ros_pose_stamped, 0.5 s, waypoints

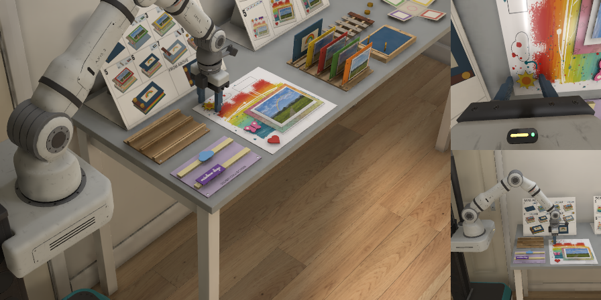R 646 62 16, 0 0 -100, 4 -100 0, 55. Base. Camera -565 -1176 1286, 55 53 -64, 70 -71 1
pose: {position: {x: 0.6455, y: 0.0623, z: 0.0155}, orientation: {x: -1.000, y: -0.020, z: 0.002, w: 0.000}}
gripper: {position: 0.0546}
base: {forward: 0.0000, left: 0.0000, turn_left: 0.000}

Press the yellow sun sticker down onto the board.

pose: {position: {x: 0.6452, y: 0.0621, z: 0.0303}, orientation: {x: -1.000, y: -0.020, z: 0.001, w: 0.000}}
gripper: {position: 0.0144}
base: {forward: 0.0001, left: 0.0000, turn_left: 0.000}
